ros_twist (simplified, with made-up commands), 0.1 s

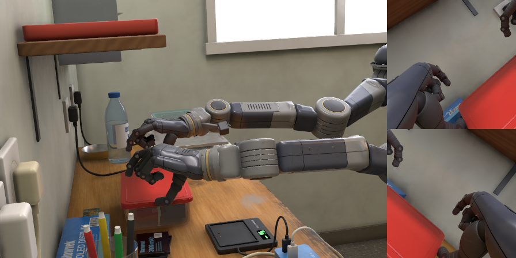R 856 -29 95, 67 22 -71, 67 24 71, 43, tips 15 8 119, 15 87 120, 6 43 74, -10 40 66, -22 39 60. L 868 175 94, 65 -29 -71, -64 31 -71, 43, tips 15 -7 119, 15 -87 120, 6 -44 74, -10 -40 66, -21 -39 60. Camera 926 1058 409, -18 -96 -23, -98 19 -5

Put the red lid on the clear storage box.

right_twist: {linear: {x: -0.001, y: -0.002, z: -0.018}, angular: {x: 0.00, y: 0.00, z: 0.00}}
right_gripper: {position: 0.042}
right_thumb: {thumb_x: 0.000, thumb_y: 0.000, thumb_z: 0.000}
right_index: {index_x: 0.000, index_y: 0.000, index_z: 0.000}
right_middle: {middle_x: 0.000, middle_y: 0.000, middle_z: 0.000}
right_ring: {ring_x: 0.000, ring_y: 0.000, ring_z: 0.000}
right_little: {little_x: 0.000, little_y: 0.000, little_z: 0.000}
left_twist: {linear: {x: -0.002, y: 0.003, z: -0.016}, angular: {x: 0.00, y: 0.00, z: 0.00}}
left_gripper: {position: 0.041}
left_thumb: {thumb_x: 0.000, thumb_y: 0.000, thumb_z: 0.000}
left_index: {index_x: 0.000, index_y: 0.000, index_z: 0.000}
left_middle: {middle_x: 0.000, middle_y: 0.000, middle_z: 0.000}
left_ring: {ring_x: 0.000, ring_y: 0.000, ring_z: 0.000}
left_little: {little_x: 0.000, little_y: 0.000, little_z: 0.000}
